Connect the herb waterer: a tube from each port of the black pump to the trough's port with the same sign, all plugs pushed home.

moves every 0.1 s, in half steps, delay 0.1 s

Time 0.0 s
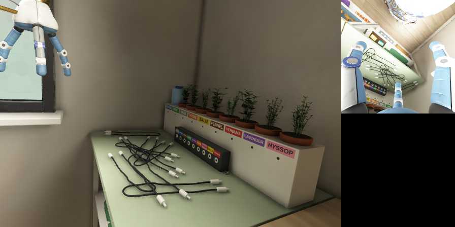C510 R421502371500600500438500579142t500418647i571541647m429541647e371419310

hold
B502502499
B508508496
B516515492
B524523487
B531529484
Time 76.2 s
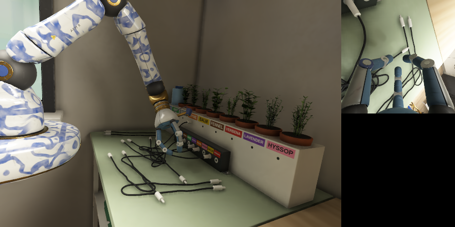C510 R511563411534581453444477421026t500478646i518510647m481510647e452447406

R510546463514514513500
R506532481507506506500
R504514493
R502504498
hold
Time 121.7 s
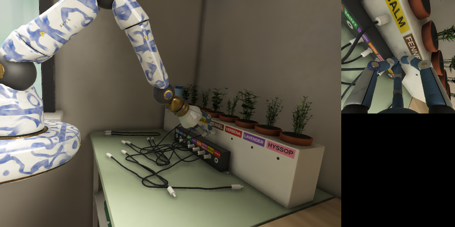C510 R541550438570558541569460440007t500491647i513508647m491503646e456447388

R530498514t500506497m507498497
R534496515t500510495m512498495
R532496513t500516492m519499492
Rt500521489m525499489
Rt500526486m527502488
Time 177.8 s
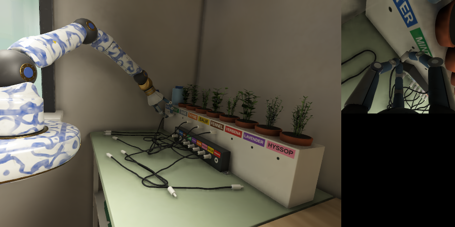C510 R498550520558579522568469433018t500495646i531517647m492507647e412461457

hold
hold
R505496505
R512494511
R514492509
R511490506500500498500
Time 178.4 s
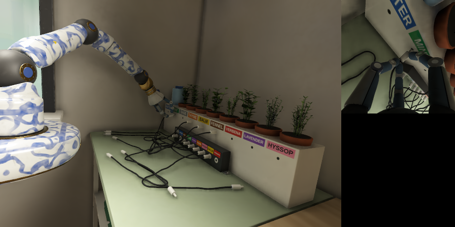C510 R499549521558579522568469433018t500495646i531517647m492507647e413462457

R505494505507500485500
R502504502512500470500
R500510498513498464500
R500510498513498466500
R502504500509500477500
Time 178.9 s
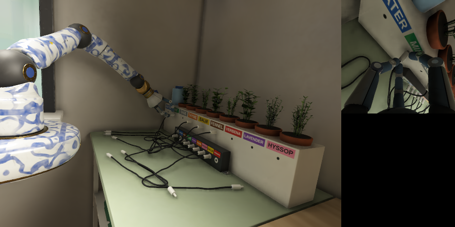C510 R500549522570566528562462432018t500495646i531518647m492507647e402467462

R504500503504500491500
hold
hold
hold
Ri485491501
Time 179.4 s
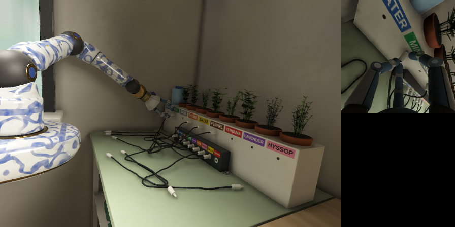C510 R500549522576558530559459430018t500495646i531518647m492507647e394473465

hold
Ri485492499
hold
hold
hold
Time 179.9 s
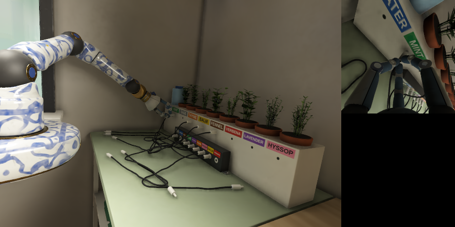C510 R500549522576558530559459430005t500495646i514508647m492507647e394473465

R504498501
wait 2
R504494501
R502488500
R505490503
R509494504
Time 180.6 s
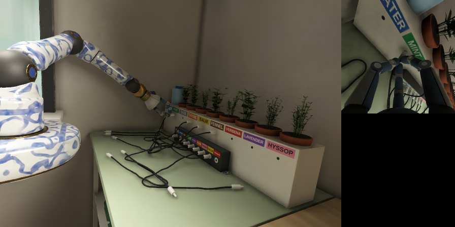C510 R500548522576558530559459430005t500495646i514508647m492507647e394472464

R515498505
R523498509
R530498512
R534498513t500508497
R527500509t500511496m508494496
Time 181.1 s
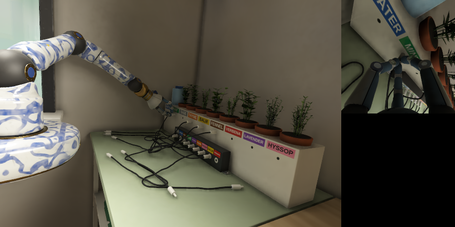C510 R503547524575558530559459430005t500495646i513508647m490505647e397472464

hold
hold
hold
R516502503
R508502500
R501502496
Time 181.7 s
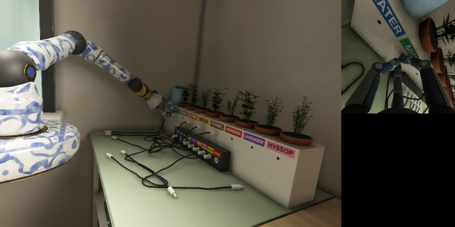C510 R503547524575558530559459430005t500497647i513508647m489505647e398472464

R493502493
R495502493
R497502495t500512495
hold
hold
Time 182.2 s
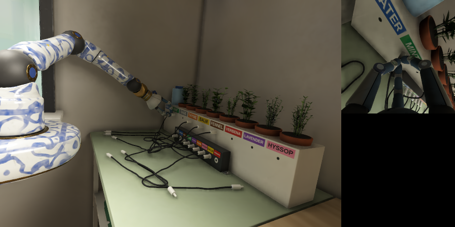C510 R502547523576558531559459430003t500498647i513508647m491506647e395472464

hold
hold
Rt500486499i497498500m499498499
Rt500477498i502501500m493500498
R496500497t500473497i505503500m489503499
R490498498t500482499m488503499
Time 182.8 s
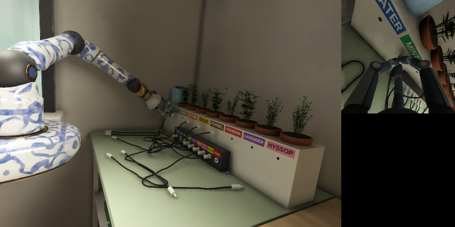C510 R502547522576558530559459430009t500489646i512508647m490508647e395472464

R481492492500496502500t500497501i504502500m490503499
R468486485498488502500t500505502
R446482475496472501500m496500500
R427484469494454501500m502500501
R425490466492440500500m504499501e525408438
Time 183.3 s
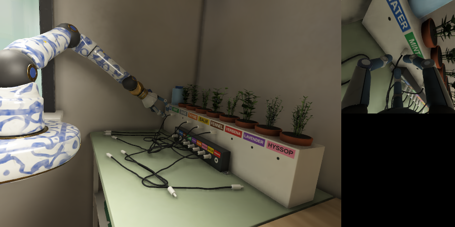C510 R494545519572559537567459438030t500478646i518511647m477511645e391463460

R432496472491432502500e556416434
R443500478491430502500e576434438
R453500482494430501500m502500500e580454447
R460502486494432501500e576472456
R466504489494434501500e568488469
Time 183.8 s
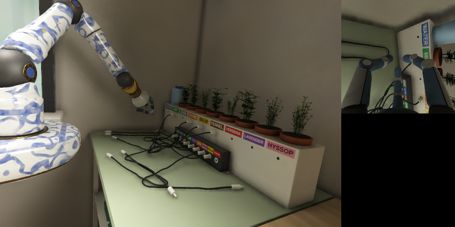C510 R476545513539563567589455490027t500479646i518511647m481511646e404444445

R467506489494432501500e561502482
R469506490494428501500e554512495
R469508490494424501500e550524506
R467512491492422498500
R465514493493418496500
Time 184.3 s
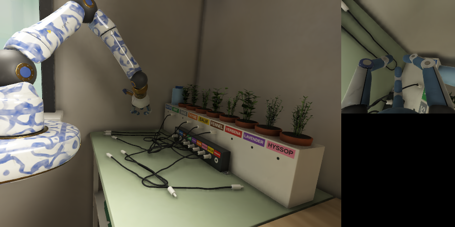C510 R464547510492568573576457549026t500479646i518511647m482511646e419445441

R463514492493416494500
R463516492493416494500
R460520494493414493500
R454526497492414490500
R447530497492416488500
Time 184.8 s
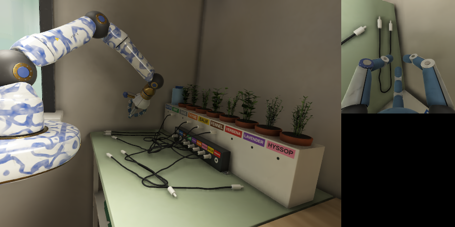C510 R452552508448575542515460590026t500479646i518511647m482511646e427458448

R440542496489422485500
R436554495488430481500
R441562498488444481500
R454560497489462482500
R470546496495480487500
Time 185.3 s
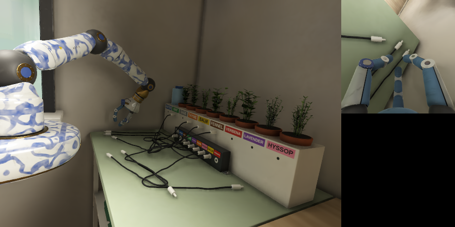C510 R436565505447584493448473581026t500479646i518511647m482511646e420471460

R482530496497490493500
R492514498
R498504500500500498500
hold
hold
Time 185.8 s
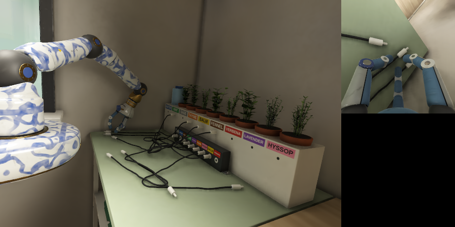C510 R432572504454587486438479576026t500479646i518511647m482511646e415474462

hold
R496504499500498500500
R494512499
R490520498500496500500
R489524496
R491520496500498500500
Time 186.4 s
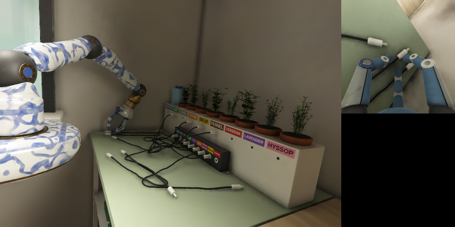C510 R431575504454588485436480574026t500479646i518511647m482511646e414475463

R496512499
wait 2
Rm499499501
R498502500t500499501
Rm498499501
Rt500499501
Rm498500501
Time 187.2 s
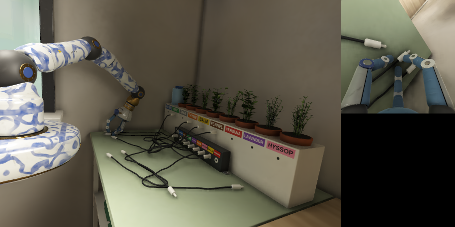C510 R430577504454588484436480574025t500480646i518511647m483510646e413476464

hold
Rm497500501
hold
Rt500509500i511506500m509495500
Rt500522497i513507500m516491497
Rt500519497m514492497
Rt500512497m510494496
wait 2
